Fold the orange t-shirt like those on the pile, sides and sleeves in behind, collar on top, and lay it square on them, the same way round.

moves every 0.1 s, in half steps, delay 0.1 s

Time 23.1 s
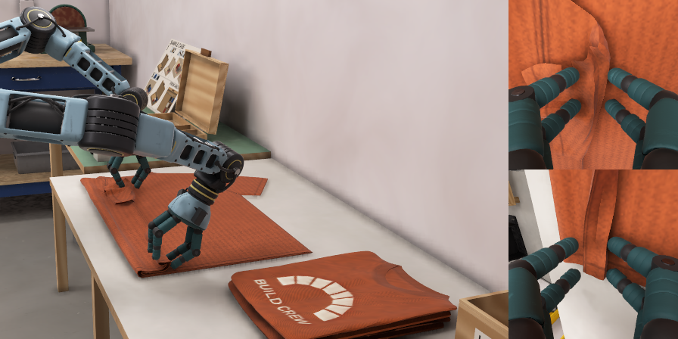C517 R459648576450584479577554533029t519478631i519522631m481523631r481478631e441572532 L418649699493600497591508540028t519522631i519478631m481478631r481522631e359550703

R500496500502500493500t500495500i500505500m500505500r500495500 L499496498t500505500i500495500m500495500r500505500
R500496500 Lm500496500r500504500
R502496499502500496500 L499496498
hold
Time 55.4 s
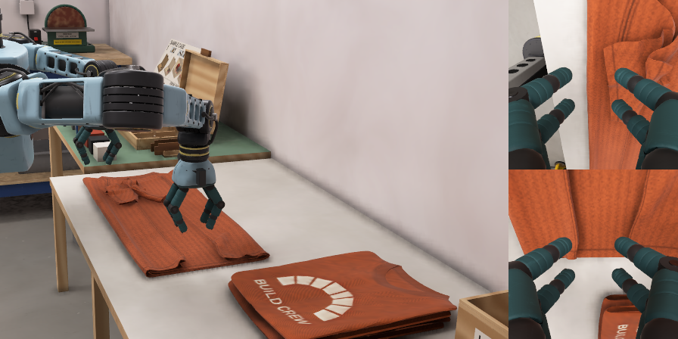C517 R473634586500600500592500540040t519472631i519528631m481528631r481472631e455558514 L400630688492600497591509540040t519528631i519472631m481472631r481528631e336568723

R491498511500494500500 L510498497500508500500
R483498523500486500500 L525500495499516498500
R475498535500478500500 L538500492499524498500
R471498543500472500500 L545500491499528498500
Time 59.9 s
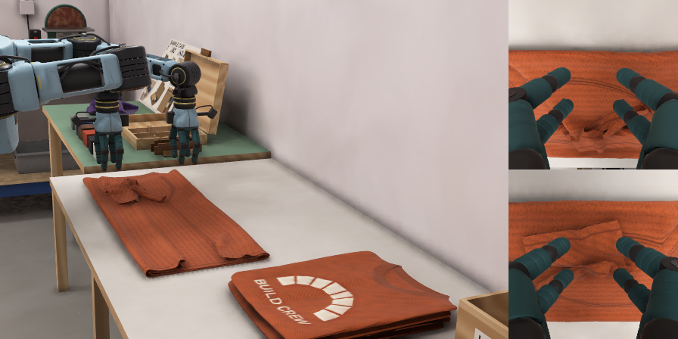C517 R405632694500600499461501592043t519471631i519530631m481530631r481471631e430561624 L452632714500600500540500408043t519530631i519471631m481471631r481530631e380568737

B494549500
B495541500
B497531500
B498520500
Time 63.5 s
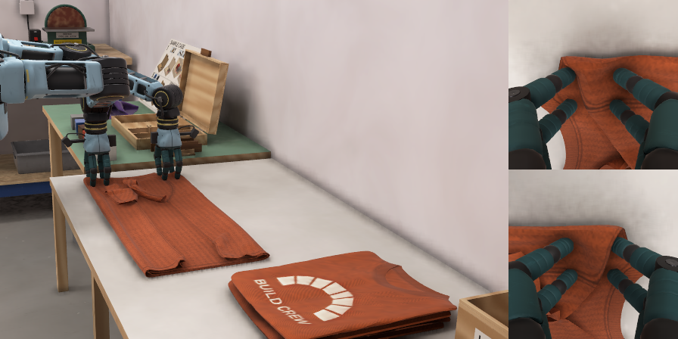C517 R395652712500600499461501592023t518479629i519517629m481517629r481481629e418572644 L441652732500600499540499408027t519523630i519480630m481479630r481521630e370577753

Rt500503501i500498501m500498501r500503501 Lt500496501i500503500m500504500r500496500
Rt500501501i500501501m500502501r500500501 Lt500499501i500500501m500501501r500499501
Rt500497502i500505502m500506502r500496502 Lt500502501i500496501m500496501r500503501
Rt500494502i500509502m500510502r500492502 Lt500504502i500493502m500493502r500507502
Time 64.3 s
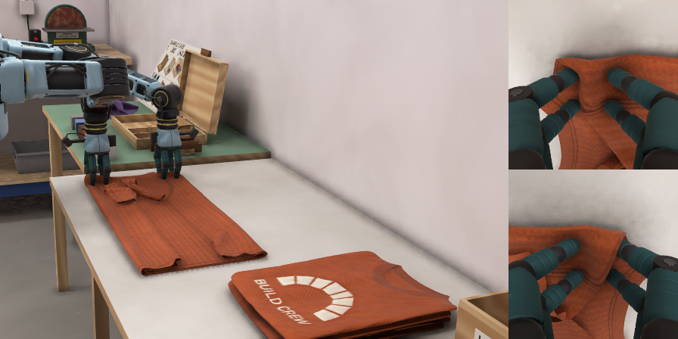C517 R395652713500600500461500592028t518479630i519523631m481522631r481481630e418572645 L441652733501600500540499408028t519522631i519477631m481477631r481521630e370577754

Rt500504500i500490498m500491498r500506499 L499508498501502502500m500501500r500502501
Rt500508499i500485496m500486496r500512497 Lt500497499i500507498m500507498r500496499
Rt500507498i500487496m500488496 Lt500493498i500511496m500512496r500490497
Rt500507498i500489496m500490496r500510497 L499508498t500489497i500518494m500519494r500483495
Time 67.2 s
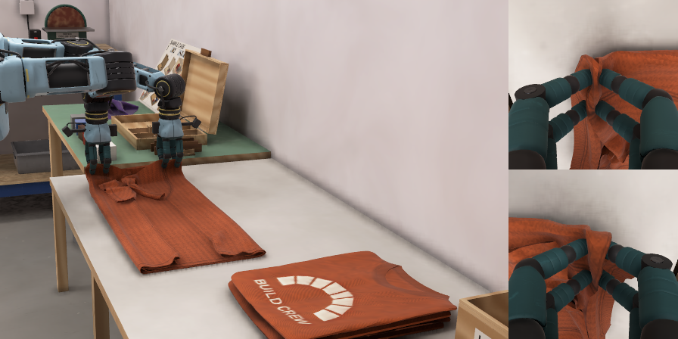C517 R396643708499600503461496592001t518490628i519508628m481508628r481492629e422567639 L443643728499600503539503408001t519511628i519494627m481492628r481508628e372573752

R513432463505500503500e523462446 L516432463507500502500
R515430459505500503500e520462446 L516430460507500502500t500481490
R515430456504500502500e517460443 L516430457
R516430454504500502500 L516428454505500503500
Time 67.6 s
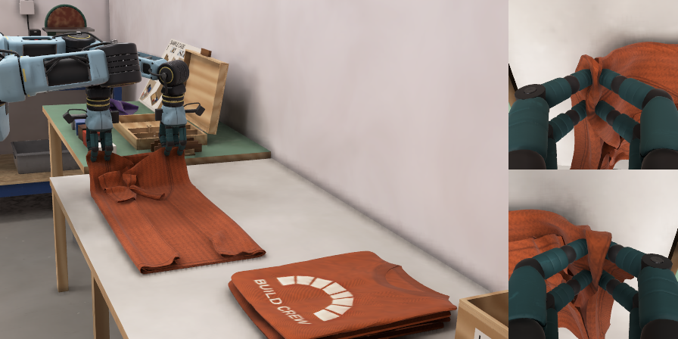C517 R399630702497600507461492592001t518490628i519508628m481508628r481492629e427559628 L446631722498600507539507408001t518510628i519494627m481492628r481508628e376567746

R518432453504500502500 L516430452505500503500
R519432452505500503500 L518432450505500503500
R518436450 L518436450505500503500
R518440450503500503500 L518438450506500500500
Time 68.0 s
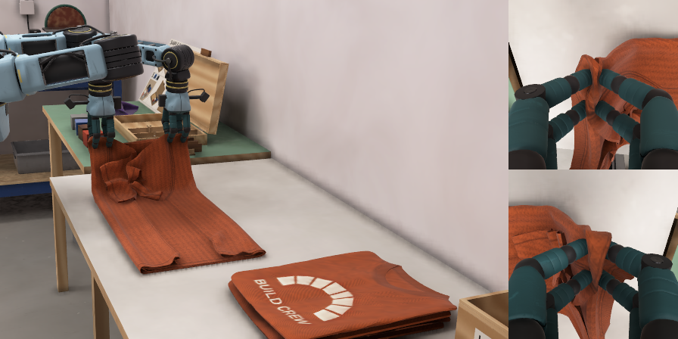C517 R403619694496599510461489591001t518490628i519508628m481508628r481492629e429555617 L449619714496599509539510409001t518510628i519494627m481491628r481508628e380562737

R515444453503500503500 L516442452506500500500
R515448456504500502500 L515446456
R513454460 L513454460504500502500
R513462465i500472482 L510462465
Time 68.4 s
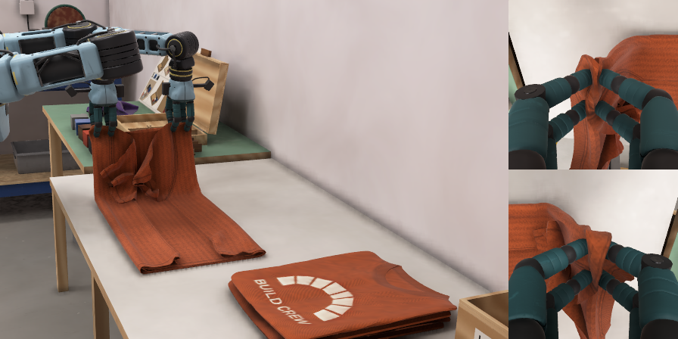C517 R406611687495599513461486591001t518491628i519508628m481508628r481492629e430552607 L452611707495599512539513409001t518510628i519494627m481491628r481508628e383559727

R507474478501500502500 L506474476
hold
hold
R497498500
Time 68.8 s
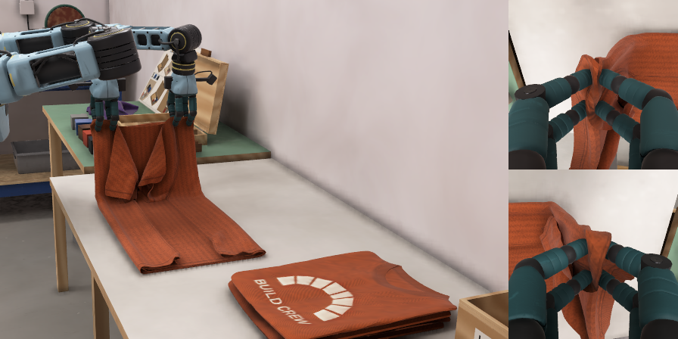C517 R407607684494599514461485591001t518490628i519508628m481508628r481492629e430552603 L454607704494599513539514409001t518510628i519494627m481491628r481508628e384558721

hold
hold
hold
hold
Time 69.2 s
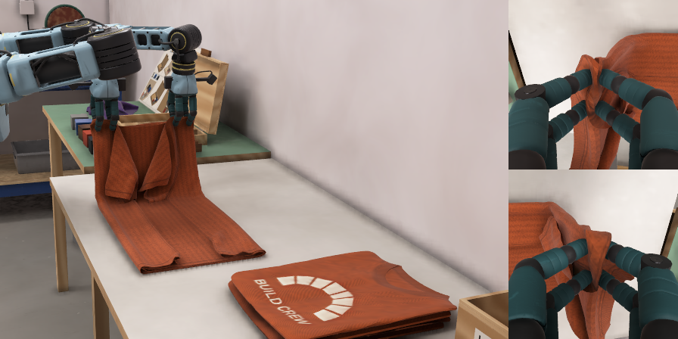C517 R407607684494599513461485591001t518490628i519508628m481508628r481492629e430552603 L454607704494599513539514409001t518510628i519494627m481491628r481508628e384558721

R496500501
L494498502
hold
hold
hold
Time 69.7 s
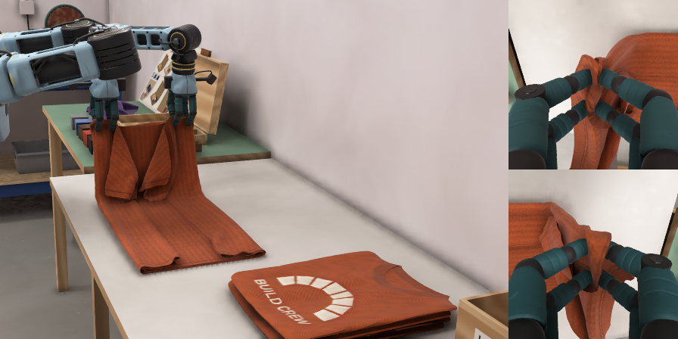C517 R407607684494599513461485591001t518490628i519508628m481508628r481492629e430552603 L453607704494599513539514409001t518510628i519494627m481491628r481508628e384558722

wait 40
B500499500
B500494500
B500485500
B500474500
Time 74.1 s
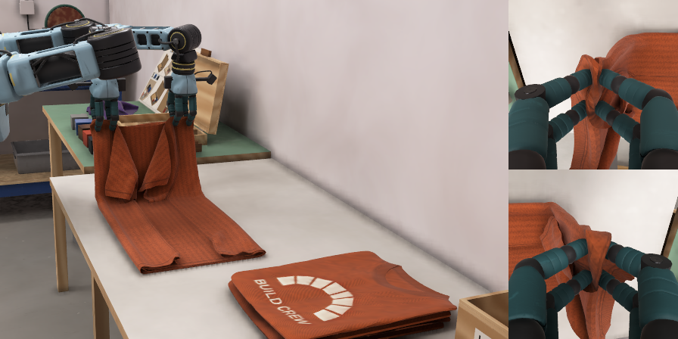C517 R407607682495599513461486591001t518490628i519508628m481508628r481492629e431552601 L454607702495599512539513409001t518510628i519494627m481491628r481508628e385558719

B500463499
B500454499
L499500493 B500446499
B499441499
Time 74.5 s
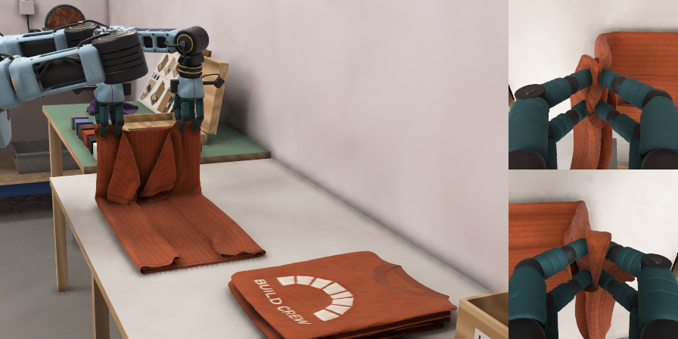C517 R415607664494599513461486591001t518490628i519508628m481508628r481492629e438552583 L462607684495599513539514409001t518510628i519494627m481491628r481508628e392558702

B499438499
B500437499
B500438499
B500440499
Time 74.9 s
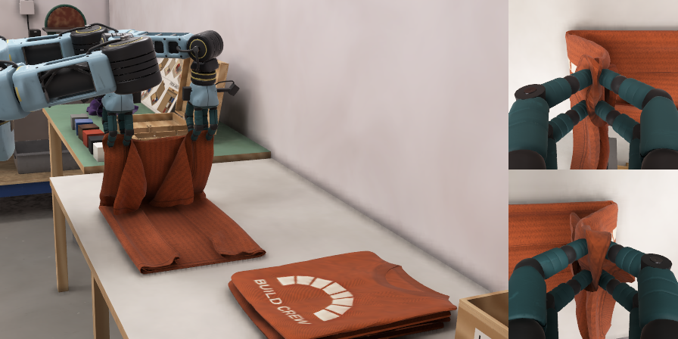C517 R425607640494599514462485591001t518490628i519508628m481508628r481492629e448552559 L472607659495599513539514409001t518510628i519494627m481491628r481508628e403558678

B500445499
B500452500
B499460500
B500469500
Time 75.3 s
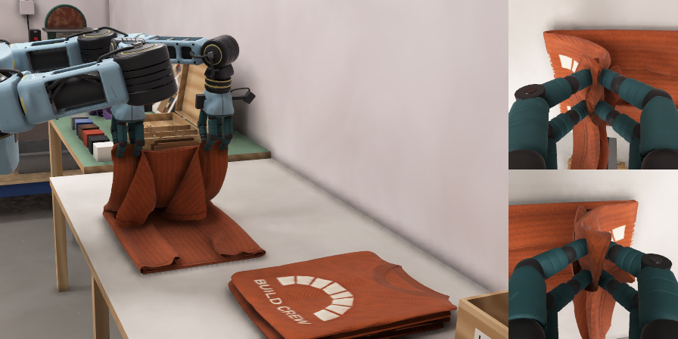C517 R434608620494599514462485591001t518490628i519508628m481508628r481492629e456552540 L481607640494599513538514409001t518510628i519494627m481491628r481508628e411558659

B500480499
hold
hold
hold
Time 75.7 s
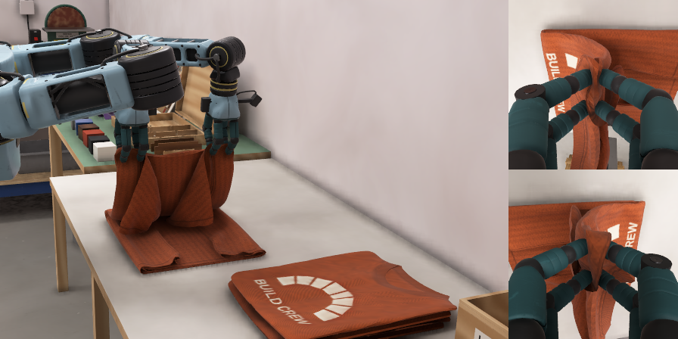C517 R436608615494599514462485591001t518490628i519508628m481508628r481492629e458551535 L483607635494599513538514409001t518510628i519494627m481491628r481508628e413558654

hold
hold
hold
hold
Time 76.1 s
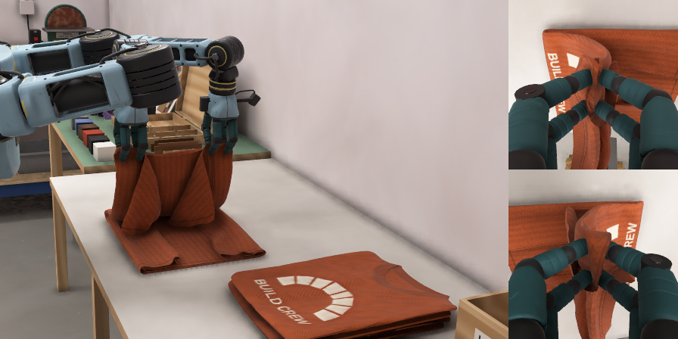C517 R436607615494599514462485591001t518490628i519508628m481508628r481492629e458552535 L482607635495599513538514409001t518510628i519494627m481491628r481508628e413558654

hold
hold
hold
hold
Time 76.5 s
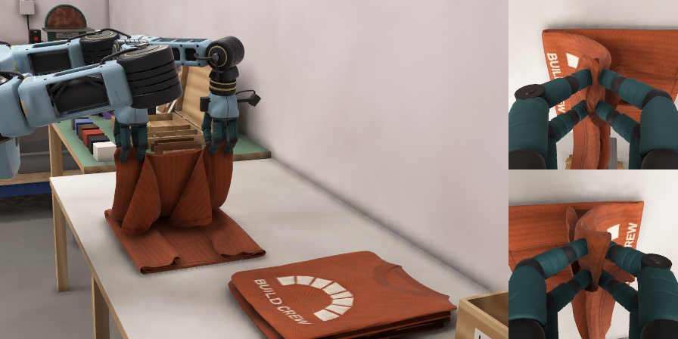C517 R435607616494599513462485591001t518490628i519508628m481508628r481492629e458552535 L482607635495599513538514409001t518510628i519494627m481491628r481508628e413558654

hold
hold
hold
R496500501 L494498502
R494500505 L491498508 B501498498
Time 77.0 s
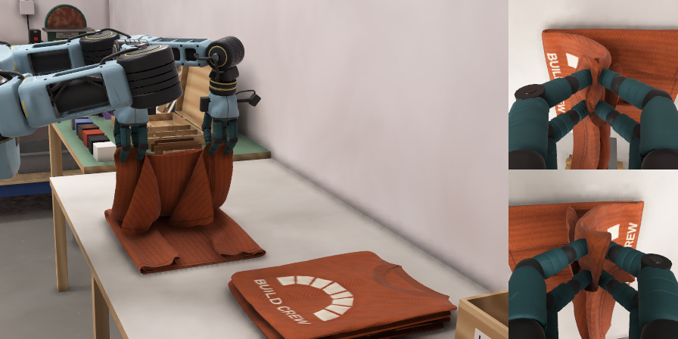C517 R436607616494599513462485591001t518490628i519508628m481508628r481492629e458552535 L482607635495599513538514409001t518510628i519494627m481491628r481508628e413558654

R489498509500498500500 L486498512500498500500 B502497496
R486498515 L483500517 B503495495
R482498518500496500500 L480500523500496500500 B503494494
R477500522500496500500 L474498531500496500500 B504493492
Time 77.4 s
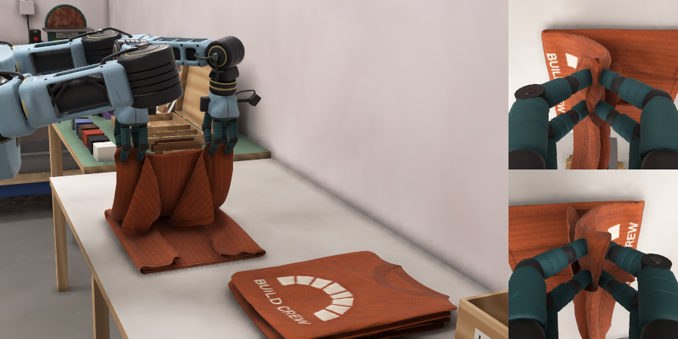C517 R436607615495599513462486591001t518490628i519508628m481508628r481492629e459551534 L483607635495599513538514409001t518510628i519494627m481491628r481508628e414557657

R472500526500496500500 L469498535500496500500 B505492490
R469500532500494500500 L464498541500494500500 B505490489
R467500536500494500500 L463498545500494500500 B506489488
R463498537500494500500 L459498548500494500500 B507488487
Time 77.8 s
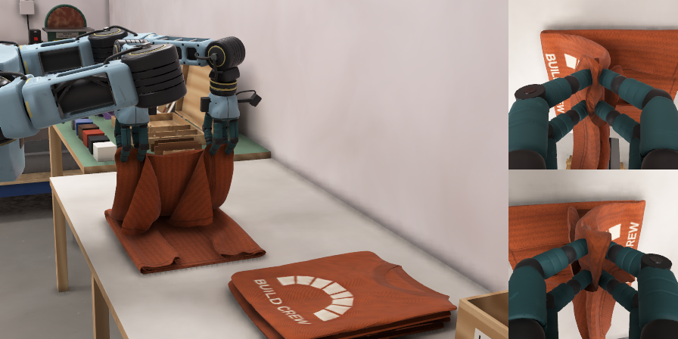C517 R436608615495599513462486592001t518490628i519508628m481508628r481492629e460551534 L483608634495599513538514408001t518510628i519494627m481491628r481508628e417557661

R461498541500494500500 L456498553500494500500 B507487486
R458500544500492500500 L454500558498492501500 B507486486
R457498545503492500500e489494554 L450498559498492501500 B507486485
R455498546503492500500 L449498560500492500500 B508486485
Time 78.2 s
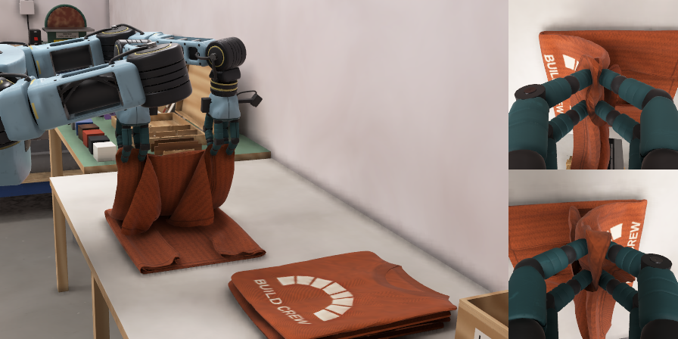C517 R436608614495599513462486592001t518490628i519508628m481508628r481492629e463551535 L483608634495599513538514408001t518510628i519494627m481491628r481508628e421556667

R454498548503492500500 L448498563501492502500 B508485484
R454500548500492500500 L450498564501492502500 B508485484
R454500548500492500500 L448498563501492502500 B508485484
R454498548500492500500 L448498563500490500500 B508485484
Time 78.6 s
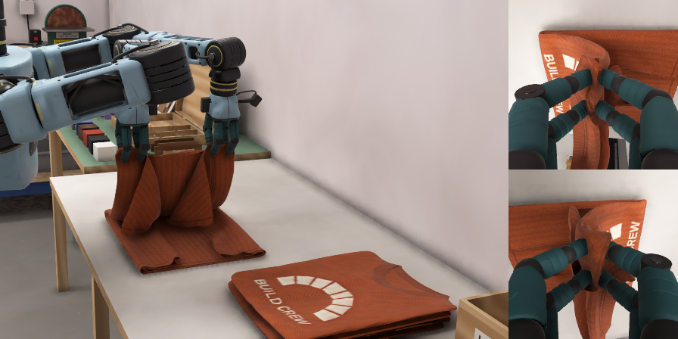C517 R437608614495599513463486592001t518490628i519508628m481508628r481492629e464550535 L483607634495599513537514408001t518510628i519494627m481491628r481508628e423556671

R454498548500492500500 L448498563500490500500 B508485484
R455498546500492500500 L451498560 B508486484
R457500545502492499500 L452498557501492502500 B508487485
R460500542503492500500 L455498555501492502500 B507487486
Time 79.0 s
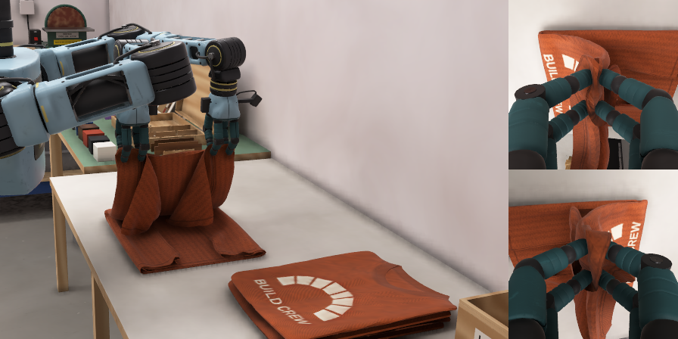C517 R437607614495599513463486592001t518490628i519508628m481508628r481492629e464550535 L483607633496599513537513408001t518510628i519494627m481491628r481508628e425556673

R461500541503492500500e481498543 L458498552500492503500 B506488487
R462498535 L459498548 B506489488
R465498533500494500500 L463498543500494500500 B506490489
R471498530500494500500 L467498539 B505491491
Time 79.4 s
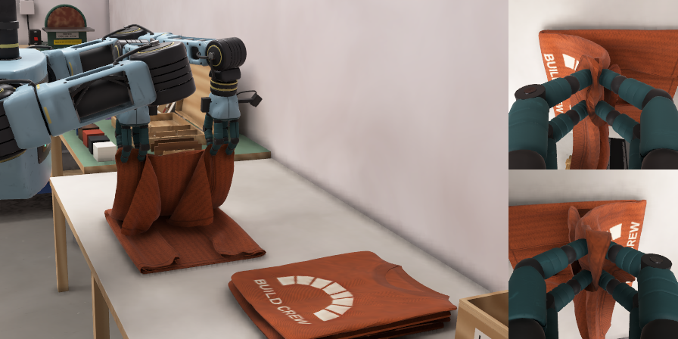C517 R436607615495599513463486592001t518490628i519508628m481508628r481492629e463550535 L483607634495599513537514408001t518510628i519494627m481491628r481508628e425557674

R476500524 L473498533500494500500 B504492492
R477500520 L475498526 B503494493
R482498516502498499500 L479498521 B503495494
R486498512 L485498516501498502500 B502496496
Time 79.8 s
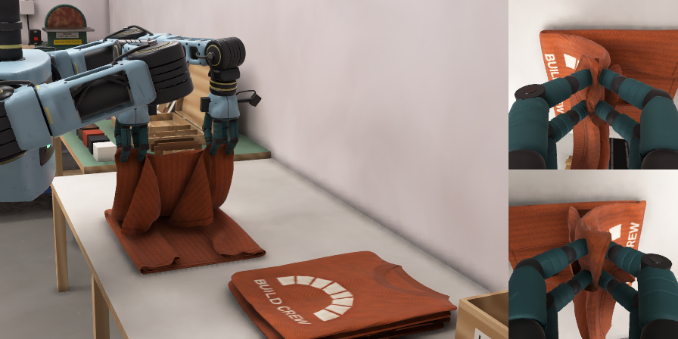C517 R436608615495599513463486592001t518490628i519508628m481508628r481492629e462550535 L483607634495599512538513408001t518510628i519494627m481491628r481508628e425558674

R491498508500498500500 L491498511
hold
hold
hold
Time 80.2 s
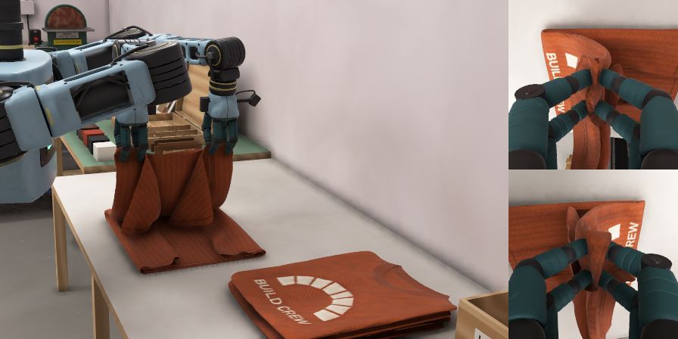C517 R436607615495599513462486591001t518490628i519508628m481508628r481492629e462550536 L482607635495599513538514409001t518510628i519494627m481491628r481508628e424558674

hold
hold
hold
R502506490504500502500 L502506490503500500500
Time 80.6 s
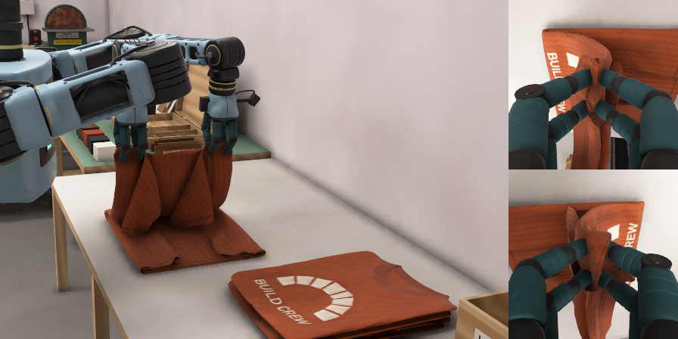C517 R435607616495599513462486591001t518490628i519508628m481508628r481492629e462550536 L482607635494599513538514409001t518510628i519494627m481491628r481508628e425558674

R506514482507500502500 L504512483507500502500
R509522474510500505500 L509520474511500504500
R512526468512500505500 L512526468512500505500
R514530464514500507500 L514530464514500507500
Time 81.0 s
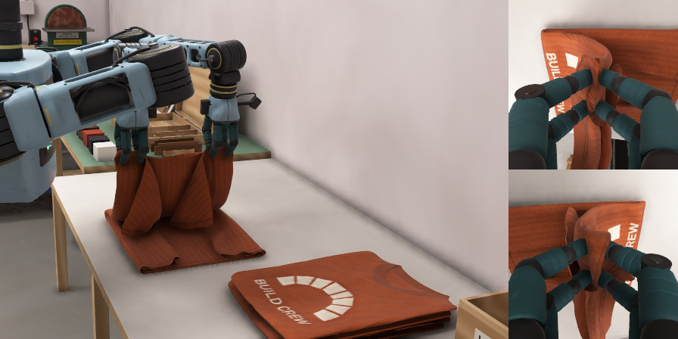C517 R437610613493598517462482591001t518490628i519508628m481508628r481492628e465552530 L483610633493598516538518409001t518510628i519494627m481491628r481508628e429558671

R514532461514500507500 L516532463515500505500m500528482
R516536460516500507500 L514536461515500505500
R517538459516498507500 L516538460518500506500t500481490i500526483
R516542457516498507500 L516542457518500506500
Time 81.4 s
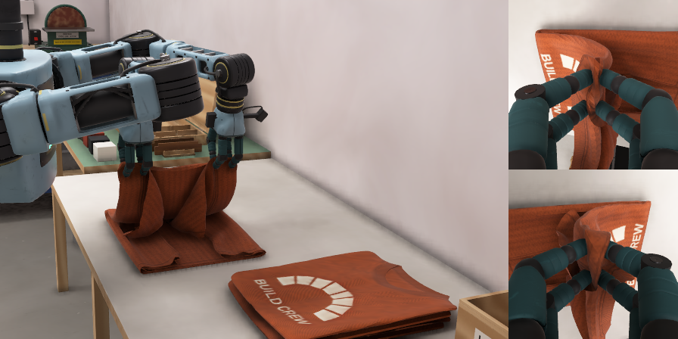C517 R439615608489596525463473589001t518491628i519508628m481508628r481492628e470557520 L486615627489596525537527411001t518510628i519494627m481491628r481508628e436559664

R518544456518498508500 L518542456519500507500
R518546456518500508500 L516546457519500507500
R518546456521500509500e512538421 L516546457519500507500e545510430
R516546457521500509500 L516548457519500507500e543504424
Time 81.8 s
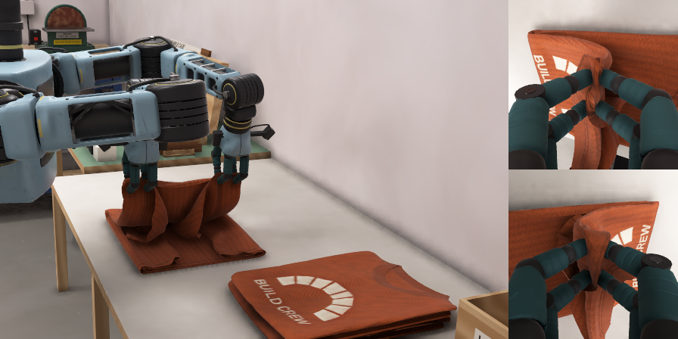C517 R443623601485593535464462585001t518491628i519508629m481508628r481492628e473564508 L489623621485593535536538415001t518510628i519493627m481491628r481508628e444562654

R515548459521500509500 L516546457519500507500e542506417
R515548459519500507500 L516546460521500506500
R513548460519500507500m500471481 L516546463521500506500
R513548463519500507500 L514546464518500506500
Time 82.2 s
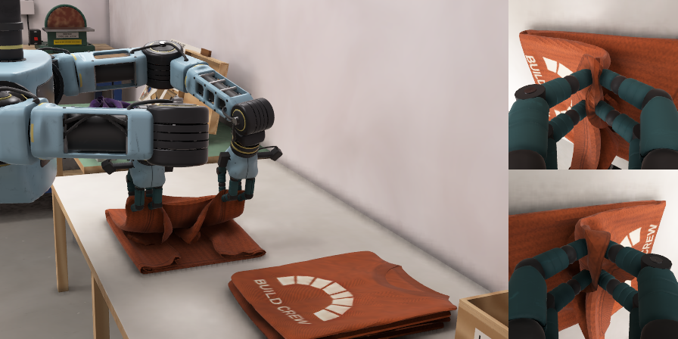C517 R445630595481587545466451580001t518491628i519508629m481508628r481492628e473570496 L492630615480587545534549420001t518510628i519493627m481491628r481508628e451564641

R513548465518498508500 L513546465518500506500
R512546468516500507500 L512544468516500507500
R511542470516500507500 L509542471516500507500
R509540474515500505500i500471481 L509538474515500505500
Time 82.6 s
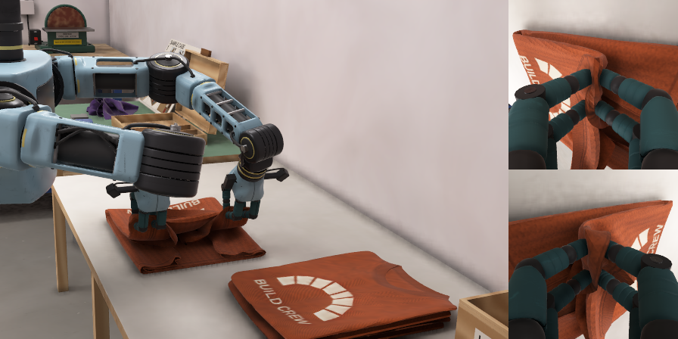C517 R448638590477581554468442575001t518491628i519508629m481508628r481492628e471578485 L494638610476581553532558425000t518510628i519493627m481491629r481508628e454570628

R509536477515500505500 L509536477514500504500
R506532479512500505500 L507532481513500502500
R506528482511500504500 L505528485511502504500
R502520487 L502518487
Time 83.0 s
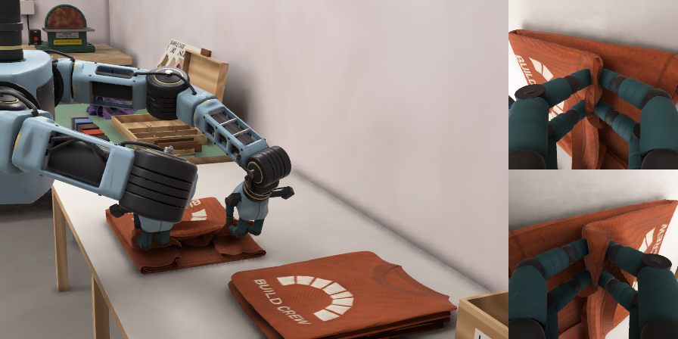C517 R449644586474576560470435570001t518491628i519508629m481508628r481492628e468583479 L496644606474576560530565431000t518510628i519493627m481491629r481508628e454576618

hold
Lr500473483
hold
hold
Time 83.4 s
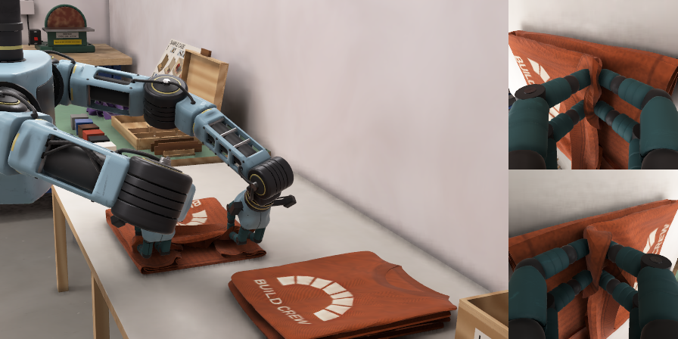C517 R450646585474574562471433568001t518491628i519508629m481508628r481492628e467584478 L496646605473574562529567432000t518510628i519493627m481491629r481507628e454578615

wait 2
Rm500472482 L498500501
Rt500514493i500475484m500475485r500525485 L500500503t500483492i500524486m500526484r500476485
R498500501t500510496i500481490m500481490r500519490 Lt500487495i500518491m500520489r500482490
Rt500508497i500484492m500484492r500516492 Lt500489496i500516492m500518491r500484492
R500500497497500500500t500505499i500489495m500489495r500511495 L500498497499500498500t500493497i500510495m500512494r500489495
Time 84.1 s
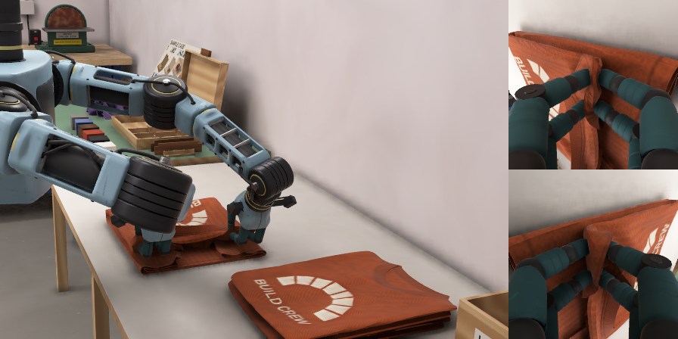C517 R450646585474574562471433568001t518491628i519509629m481508629r481492629e467584478 L497646605474574561529567432001t518510629i519493628m481491629r481508628e454578615

R501498492496500498500t500496502i500501500m500501500r500499500 L502498493496500498500t500502500i500498500m500500499r500502500
R502496487493500498500t500491503i500509502m500509502r500490502e503484500 L502496487493500498500t500508502i500489503m500492502r500510503
R503496485492500497500t500489502i500512502m500512502r500488502 L504494486492500497500t500510502i500487503m500489502r500513503
R504494483490500495500t500490501i500513502m500513502r500488502 L504494483490500495500t500510502i500486503m500488503r500512503
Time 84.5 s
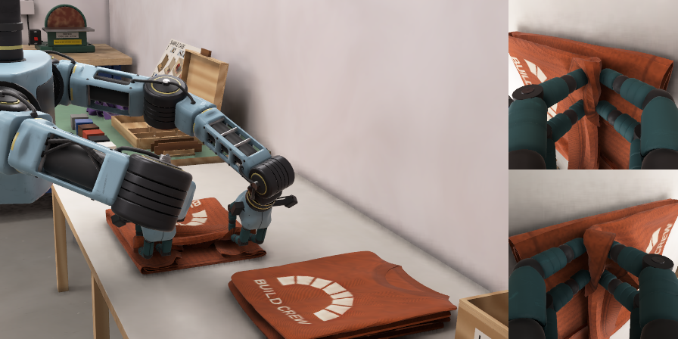C517 R451646583475576559470435570015t518483631i519515630m481514630r481485630e467582477 L497646603474576559530565430015t518516631i519485630m481485630r481515630e454577614

R506494482488500495500r500492501 L506494482489500494500i500491501m500492501r500508501
R507494481488500495500i500504500 L504494480488500495500i500496500
R507494481488500495500t500497500i500503500m500504500r500496500 L506492479488500495500t500503500i500497500m500497500r500504500
R506494479488500495500 L506492479488500495500
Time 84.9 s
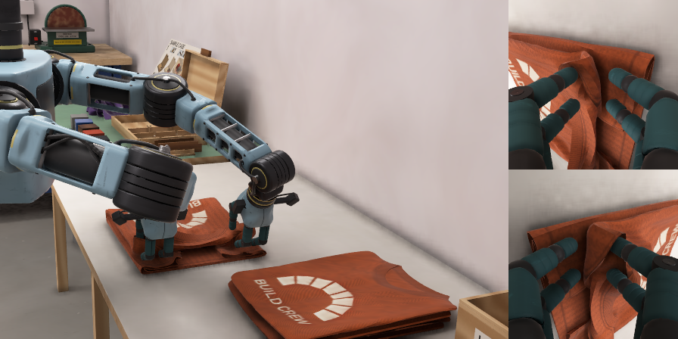C517 R452645580477580555468440574029t518477631i519523631m481522631r481478631e468579477 L499645600477580555532560426029t518523632i519477631m481478631r481522631e454576615

R506494479488500495500t500497500i500503500m500503500r500496500 L507492481488500495500t500503500i500497500m500496500r500504500
R507494481489500496500i500503500 L506494482488500495500m500497500
R506494482489500496500t500497500i500504500m500504500r500496500 L505494485490498495500t500503500i500496500m500496500r500504500
R505496485492500497500m500503500 L504496486492498497500
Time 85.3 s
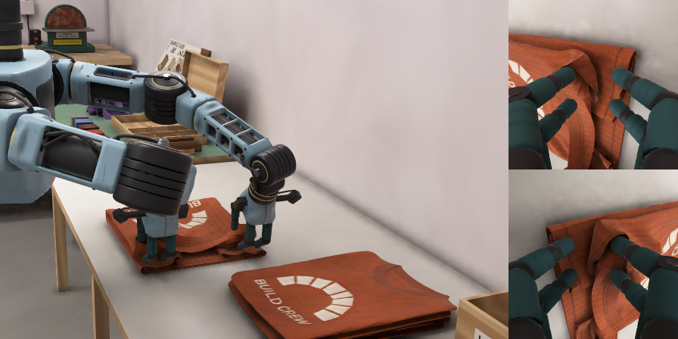C517 R453644576479584549467446578036t518474631i519526631m481526631r481474631e468577476 L500644596479585549533553422036t518526632i519474631m481474631r481527631e454575615

R504496489492500497500 L504496489492500497500
R502498493 L501496492
hold
hold
